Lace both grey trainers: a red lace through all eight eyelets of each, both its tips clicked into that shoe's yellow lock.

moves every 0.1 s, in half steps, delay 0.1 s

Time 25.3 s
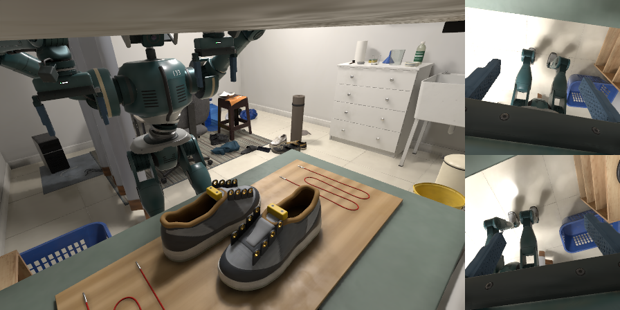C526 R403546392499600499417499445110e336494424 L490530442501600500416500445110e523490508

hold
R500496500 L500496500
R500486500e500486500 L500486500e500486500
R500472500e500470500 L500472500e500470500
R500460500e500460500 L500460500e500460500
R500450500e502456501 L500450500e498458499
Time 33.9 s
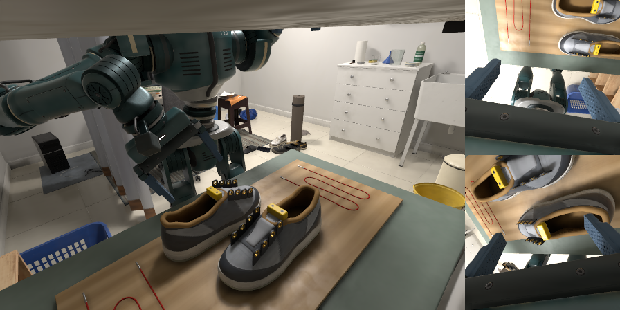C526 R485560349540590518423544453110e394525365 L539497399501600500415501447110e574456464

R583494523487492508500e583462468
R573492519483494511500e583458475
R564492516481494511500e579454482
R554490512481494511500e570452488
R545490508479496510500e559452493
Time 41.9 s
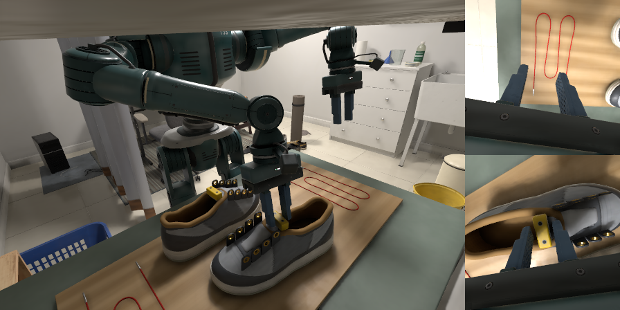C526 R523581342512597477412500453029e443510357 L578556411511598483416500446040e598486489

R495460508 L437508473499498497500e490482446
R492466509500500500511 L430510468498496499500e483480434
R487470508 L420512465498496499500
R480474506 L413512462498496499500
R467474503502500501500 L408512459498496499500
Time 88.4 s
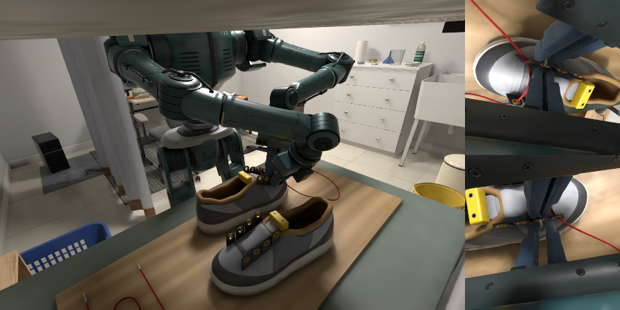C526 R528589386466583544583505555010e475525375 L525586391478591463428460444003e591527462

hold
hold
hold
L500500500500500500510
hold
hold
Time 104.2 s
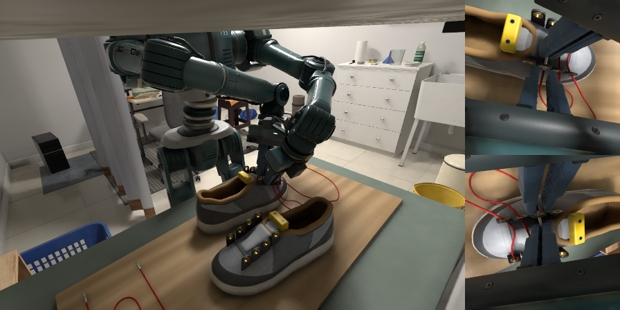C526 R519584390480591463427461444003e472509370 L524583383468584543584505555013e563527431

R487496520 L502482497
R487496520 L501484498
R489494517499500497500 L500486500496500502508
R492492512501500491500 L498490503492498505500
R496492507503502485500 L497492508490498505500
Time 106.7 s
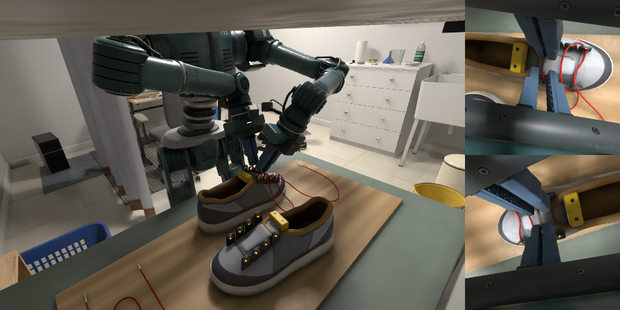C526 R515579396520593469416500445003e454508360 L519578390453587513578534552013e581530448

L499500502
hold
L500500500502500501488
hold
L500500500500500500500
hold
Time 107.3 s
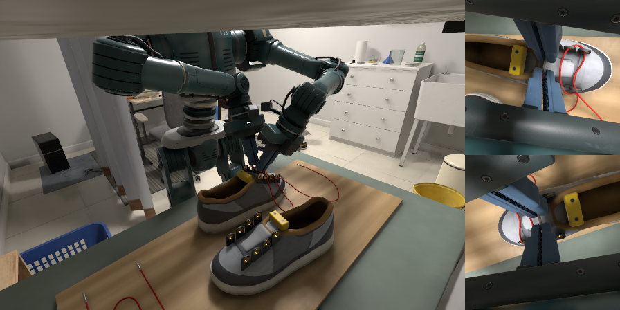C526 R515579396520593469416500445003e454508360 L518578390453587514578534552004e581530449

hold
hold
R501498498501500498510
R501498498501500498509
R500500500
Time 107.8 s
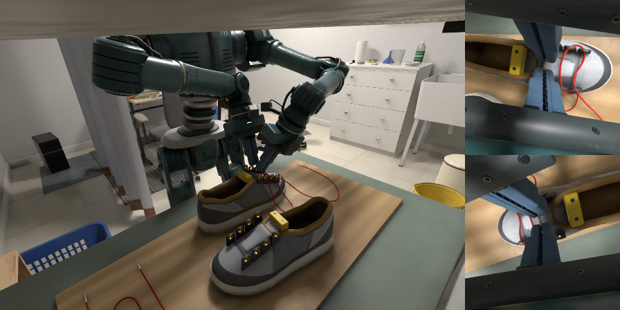C526 R515579396521593470417500445005e454508360 L518578390453587513578534552003e581530449

hold
R497498505
R491494513
R488492518 L499502502494498498500
R487496520 L497502508482498495500
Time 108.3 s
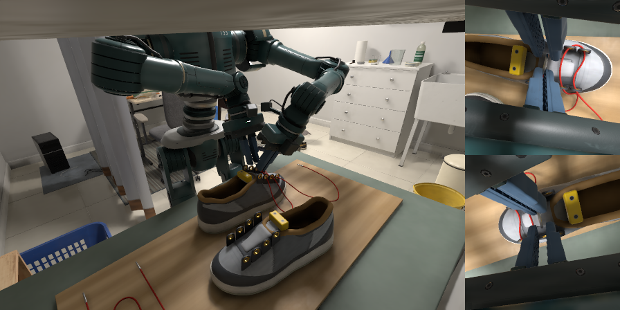C526 R515579397521593470417501445012e454508360 L518578390453587513578534552003e581530449

R484500521496500499500 L497502512477496495500
R483506522489498498500 L498504511480496494500
R486512522486498496500 L497508508484498495500
R488518518483496493500 L497508505489498498500
R492522509480496494500 L499512502494498498500
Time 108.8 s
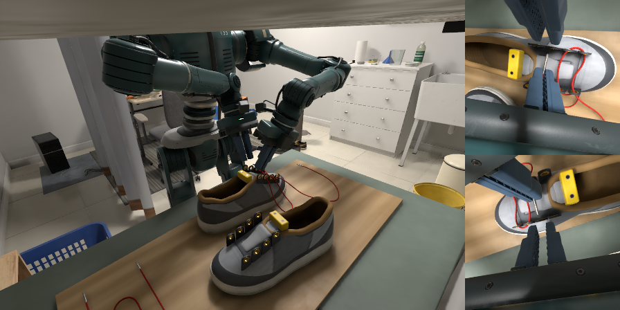C526 R511579403523590464417499444012e459509362 L518580393457590497579539548003e586530455

R500530500483498493500 L501516503
R502526497489498495500 L500514500
R501512498 L500508500
hold
R500500500
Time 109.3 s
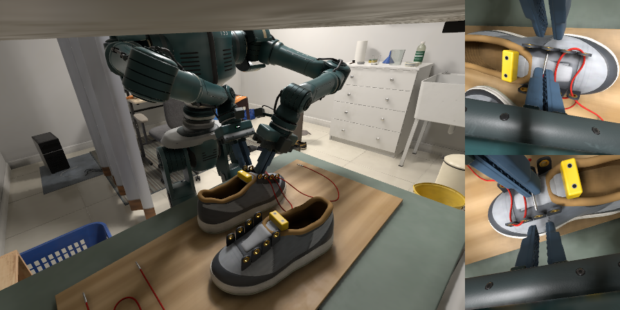C526 R510585404528584453418495442012e465512366 L518583393458590494579540547003e586532457

hold
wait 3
R501500498
R504502498499500502500 L497500501
R504502498 L493500507
R504502498 L487502516
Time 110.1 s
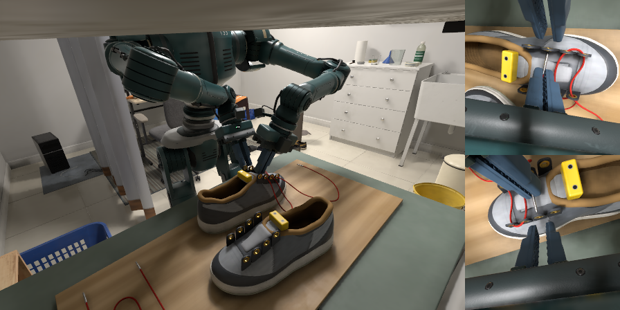C526 R510585404528584453418495442012e465512366 L518583393458590494579540547003e586532457

R502504497 L485504519
R503504495 L486504517
L493504510
L498502503
hold
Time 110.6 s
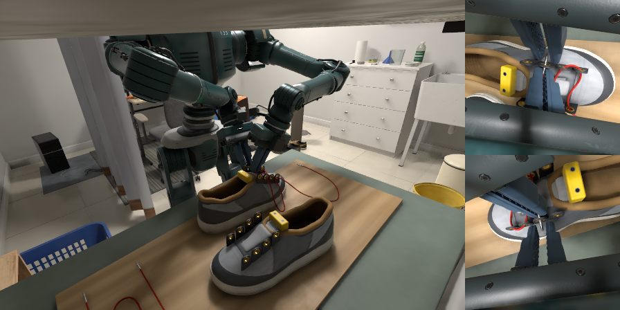C526 R511586403527584453418494442012e465512366 L514584397458590494579540547003e586532458

R500502500500500500488
hold
R500500500
hold
L500500500499500502500
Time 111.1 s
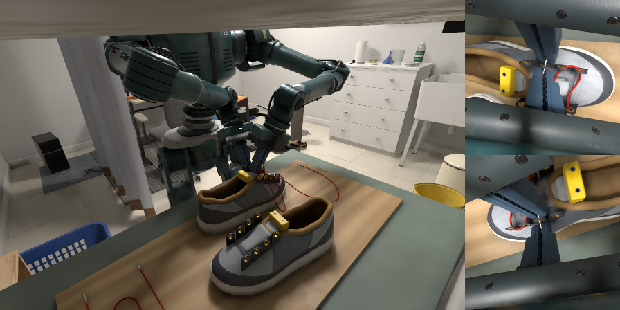C526 R511586403527584453418494442003e465513366 L514584397458590494579540547003e586533458

hold
L500500500
hold
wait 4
L500500500500500500510
hold
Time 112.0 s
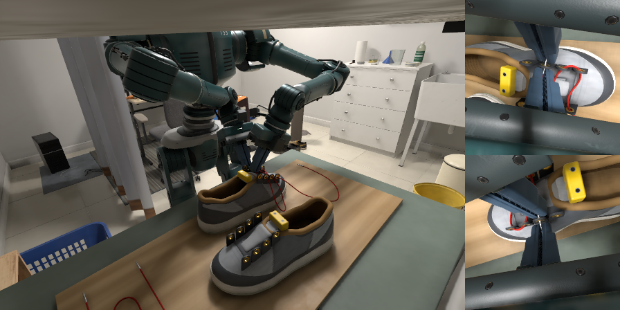C526 R511586403527584453419494442003e465512366 L514584397457590494578541547003e587533458

hold
hold
R499500502
R496502507 L502490497
R492504512 L503478495
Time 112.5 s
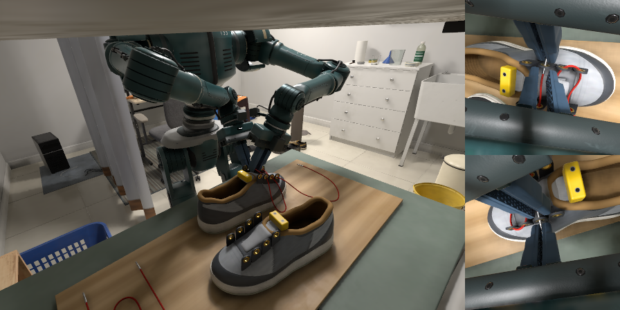C526 R511586403527584453418495442003e465513366 L514584397457590494578541547013e587533458

R487504516 L503474495
R485504516 L502478497
R484502521 L501484498
R482500524 L500488500502500501507
R486496517502500501500 L501492503504500501500
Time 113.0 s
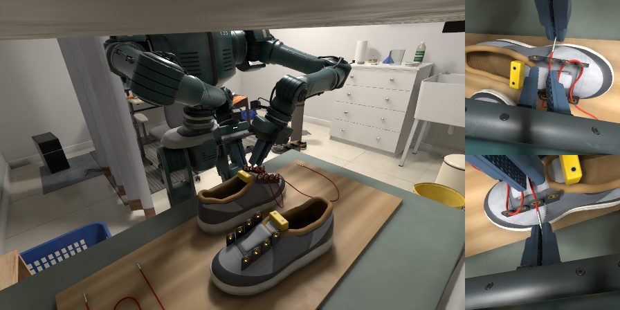C526 R507587408528584453418495442003e467515367 L515578396457590494578541547013e587530457

R493492510506500502500 L498496506506500502500
R497486505511500505500 L492498512512500503500
R498478503514500507500 L490498520516498505500
R498472503519498508500 L486498525520498506500
R499468502523498508500 L487498527522498507500
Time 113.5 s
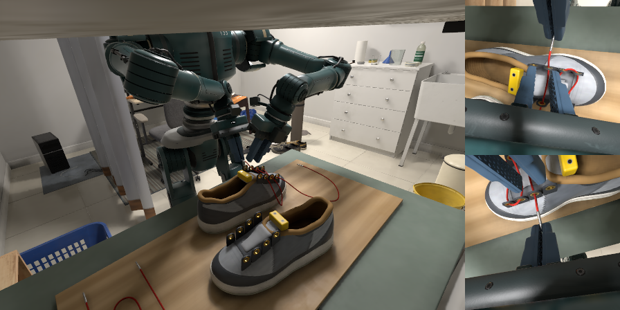C526 R506582411524590463419497441003e463512365 L513577401454589505576537553020e586530456

R500478500516500505500 L491500518516500505500
R500492500506500502500 L496500507506500502500
hold
hold
hold
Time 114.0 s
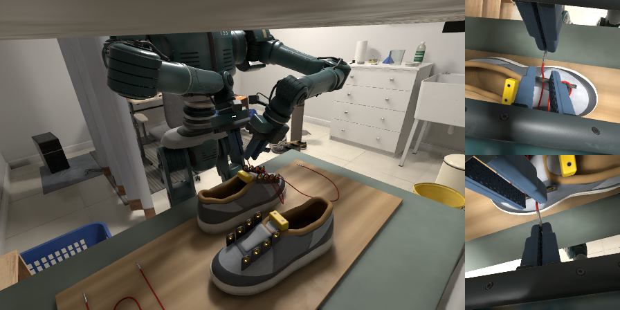C526 R506579411522593470419500441003e459510363 L512577403452587511576535556020e586531455

hold
hold
L492504505500500500492
L486508507499500497500
L485508509
L490506508
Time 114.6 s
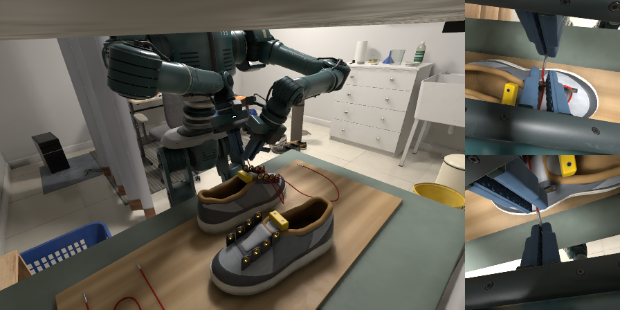C526 R505579411522593470419500441003e459510363 L509578404453588511576534555012e585531455

L496502507
L499500502
L500500500
L500500500500502500488
hold
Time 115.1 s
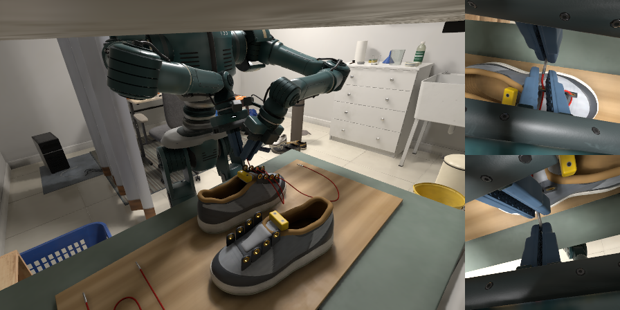C526 R505579411522593470419500441003e459510363 L509578405453588511576534555010e585531455

hold
hold
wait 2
R500500500500500500510
R500500500500500500509
hold
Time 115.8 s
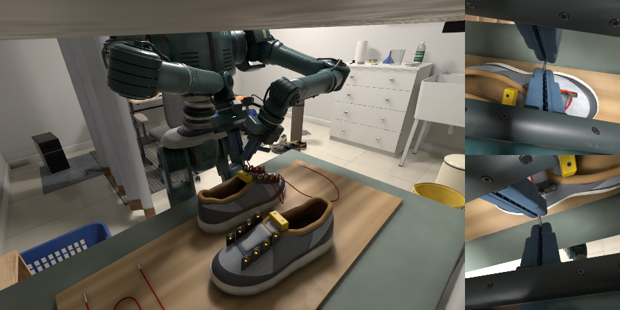C526 R505579411522593470419500441004e459510363 L509578405453588511577534555003e585531455

hold
hold
R497500505 L502500497
R491500511 L504500493
R487498513 L508500498
R486496510 L514498507
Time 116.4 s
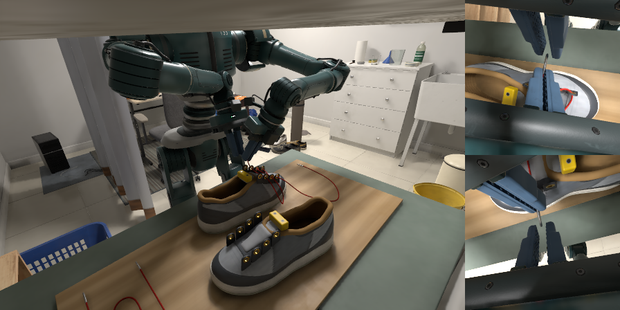C526 R505579412522593470419500441012e460510363 L509578405453588511576534555003e585531455

R485494505 L523496515
R486492496502500501500 L529494521
R483494489504500501500 L535494527
R479494484506498502500 L539494532
R478494483509498501500 L539494535496512499500
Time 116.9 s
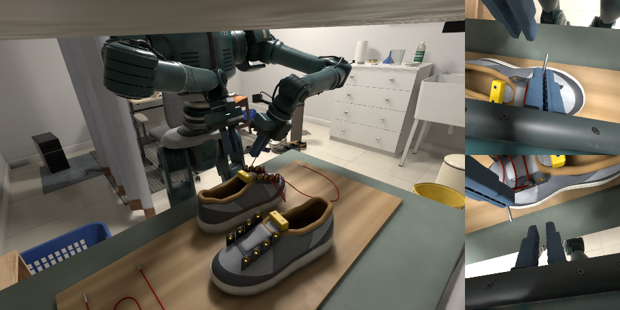C526 R500578412521594472419501441012e454509360 L517577410453588511576534555003e591530464

R479492484511500502500 L539494535488528500500
R480488480516504501500 L539492535481544497500
R483482475523510501500 L539492535476560496500
R488478471528518501500 L539494535473572497500
R494476470531526504500 L538494537472580496500
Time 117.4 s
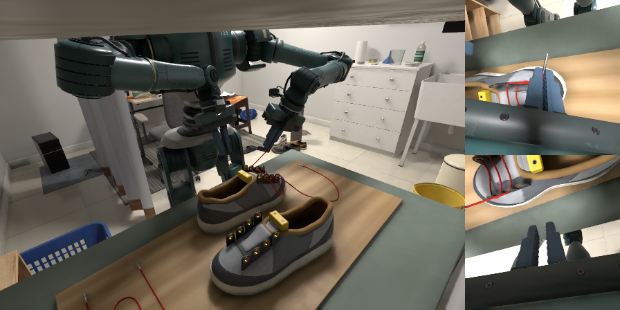C526 R494574406519597487417509446012e434507355 L529575420460591513591538515003e595526474

R500478467530536505500 L537492538472586496500
R507482464527544510500 L537492538475586498500e510480525
R512484460525554514500 L540494538478582500500e509480530
R515484455522566517500 L540494538483574501500
R519486453521574519500 L535494537488560500500
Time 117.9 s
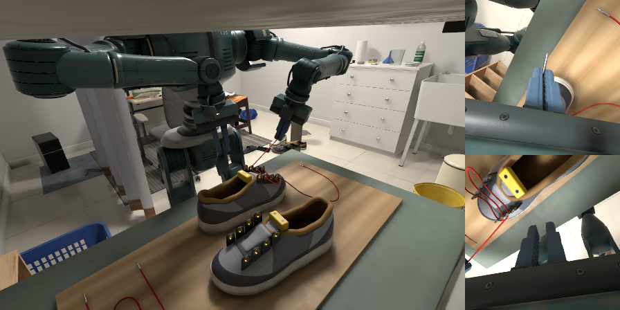C526 R495569397512599506403513482012e424506355 L538573429473595517576532443003e597523481

R522486452520578520500 L531494532493542500500
R520488455516582523500 L524494525497526501500
R518492462512584525500e514488500 L518496519499514502500
R514494471509580523500 L508502510491534503500
R509494479505578522503 L496508499479570510500
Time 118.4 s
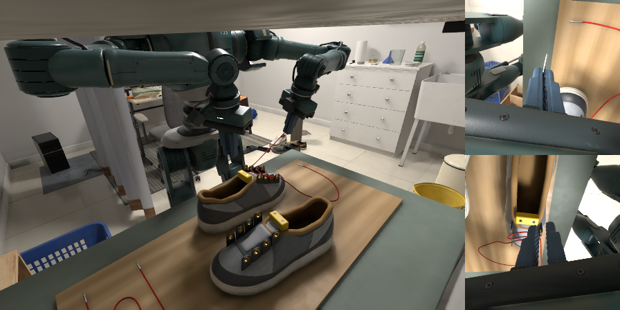C526 R499566384502598519418491556012e426505355 L546572437479596519550528418003e599520489

R507498490500576522500 L485512490472590510500
R507502500497576522494 L480512487471592507500
R510506507494578524500 L477510485472586503500
R513508509489582528500e540478505 L473510480474580500500
R518510512486586529500 L469512478476572494500e496506462
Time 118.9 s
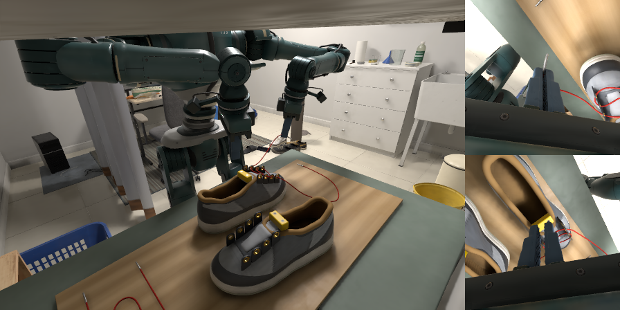C526 R502566382495598518489481598008e434501356 L542575434486599509468504405003e598523485

R522510514484584528500 L466510475477564492500
R522512514481580526500 L464510471478554490500
R523514515479576525500 L461512472478544486500
R522514514481566521500 L459512471479532484500
R520514513482556517500 L459510468479520484500
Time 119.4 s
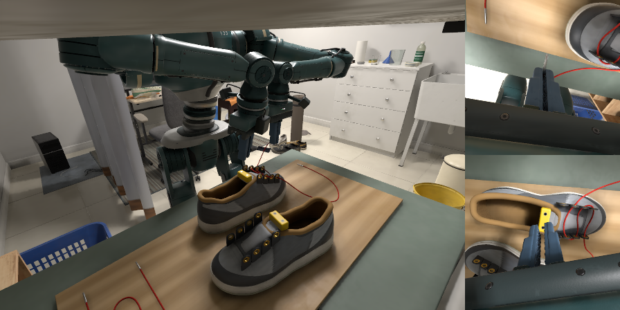C526 R508569386483598511558501581008e447498358 L533578428497600494426494433003e596525475

R517516511484542513500 L450510463476508482500
R514516512489528510500 L440510456474502478500
R510516511495514504500 L431510448469500475500
R505514508 L424510441465498473500e406506377
R502516508 L428510446469498478500e405476385
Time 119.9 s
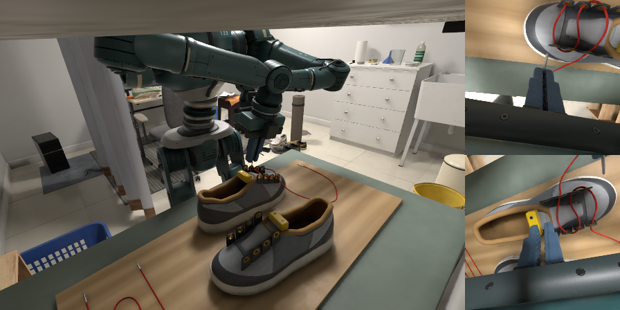C526 R512573389475597507582517555008e457499362 L517581416515594470419494442003e582532451

R501516510 L440510453478500483500e416462409
R500518512 L463512466488502490500e442468443
R496518514500500500500 L482512476e470480473
R496512509 L494508487e491490492
Le498496499
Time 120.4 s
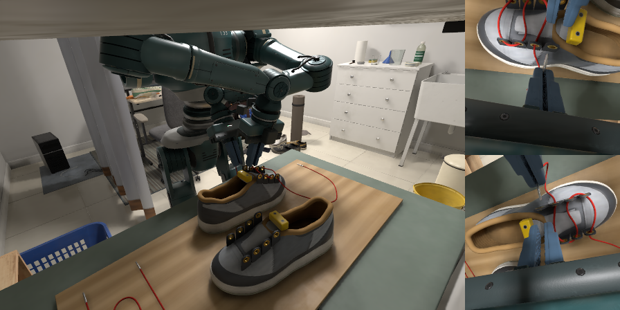C526 R512578392476597507582517555008e459501363 L503584404527584454418495443003e562525430

hold
R500500500 L500500500
hold
hold
hold
hold
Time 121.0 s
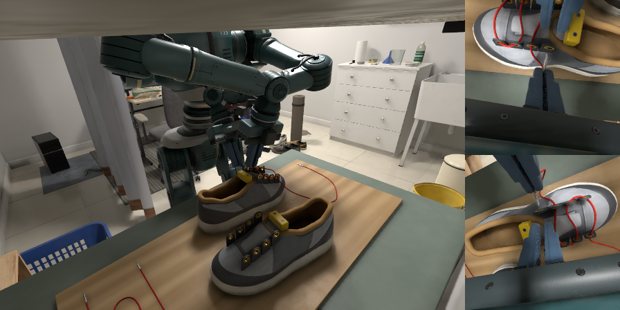C526 R512578392476597507582517555008e459501363 L503584404527585454418495443003e562525430

R496508502 L501498498500498500500e499492497
R492516502 L504498493e499482494
R493518500 L509496487e505476496
R497514501 L512494482499500502500e506474499
R498510503 L515494481e508480503
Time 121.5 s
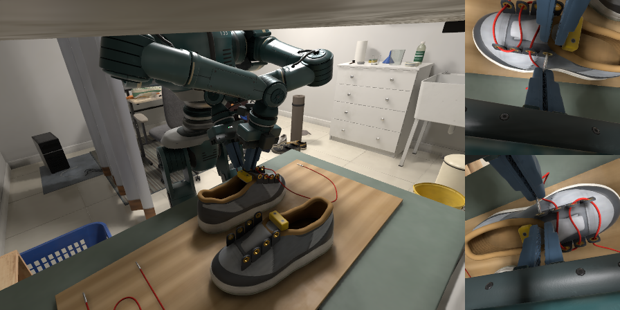C526 R511581393476597507582517555008e458503362 L504583402527585454419495442003e562521429

R497508505 L514496483
R498506503 L508498488
hold
hold
R500500500500500500492
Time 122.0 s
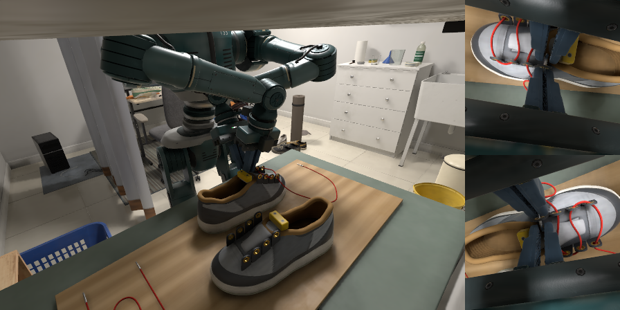C526 R510583393476597507582517555008e458504362 L507583399527585454419494442003e565518430

hold
hold
hold
hold
hold
L500500500498500499510
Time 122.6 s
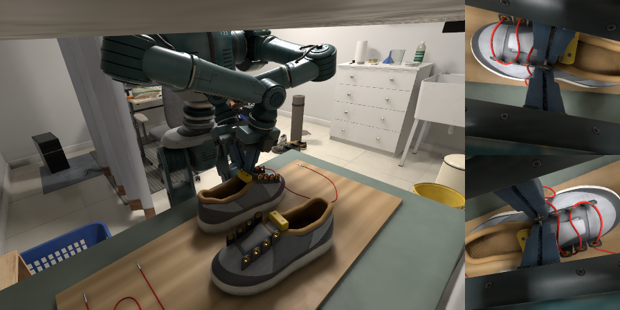C526 R510583393476597507582517555003e458504362 L507583399527585454419494442003e565518430

hold
hold
hold
hold
R504498493 L498490503
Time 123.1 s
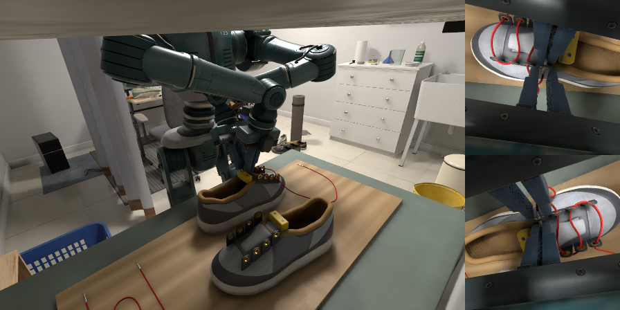C526 R510583393476597507582517555003e458504362 L507583399527584453419494442013e564518429

R510496488 L497480505
R513496484 L497478505
R514496483 L498480503
R514496483 L499482502
R514496483 L500486500502500501507
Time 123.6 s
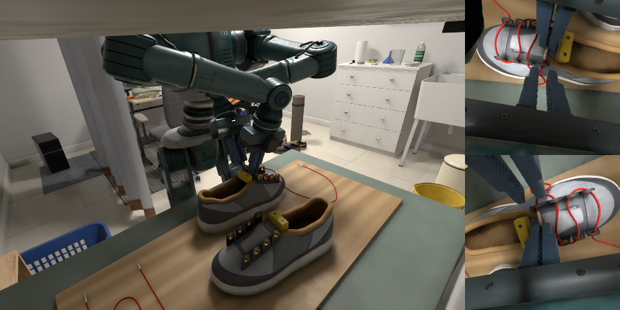C526 R514582389476597507582517555003e459504363 L506577400527584453419494442013e564515429

R512494486499500504500 L502488497504498501500
R507492490500500507500 L503490492506498502500
R504490493501500513500 L505492489511500505500
R503488495504502519500 L510492485514500507500
R502488497504500527500 L513494480519498508500
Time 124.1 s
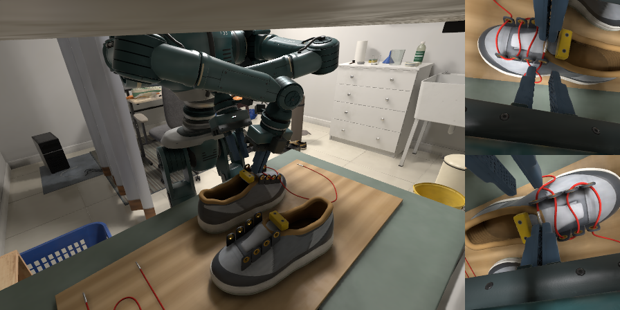C526 R515580387468594508580523555003e463504364 L507575398525588459419496441020e566514430

R502486497504500531500 L514496478521498509500
R501490498503500521500 L510498485513498506500
hold
hold
hold
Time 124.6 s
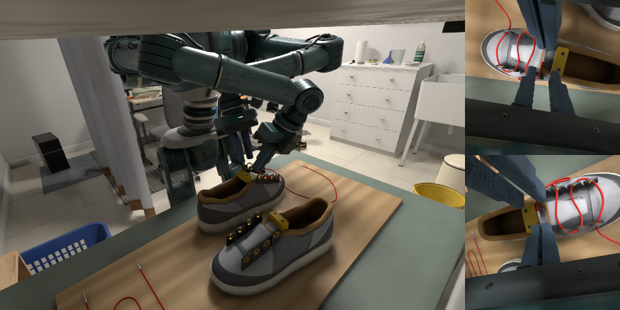C526 R515577386452587511576534556003e471506369 L509574395522593470420499440020e569513432

R502500501
hold
hold
hold
hold
L509508494501502498492
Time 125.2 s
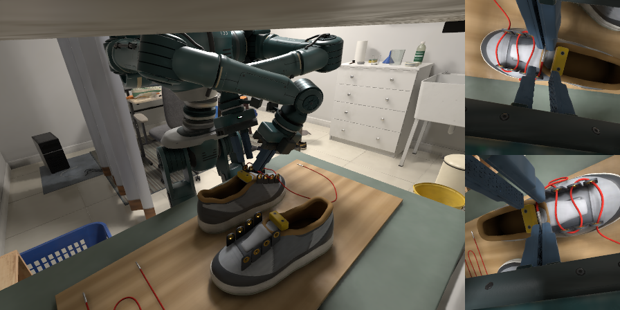C526 R516577386452587511576534556003e471506370 L509574395522593470420499440020e569513432

L517514489
L517512489
L511506490
hold
L501500498
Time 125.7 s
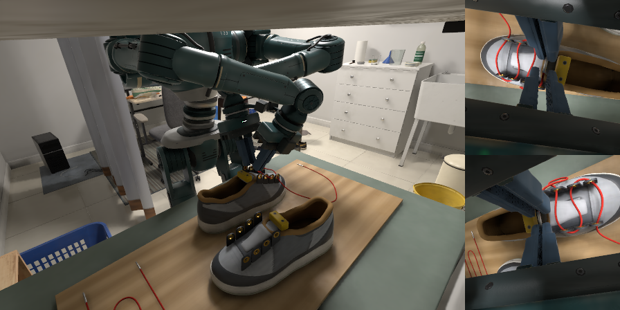C526 R516577386452587511576534556003e471506370 L512576392522593470420500441012e570513433

L500500500500500500488
hold
hold
hold
hold
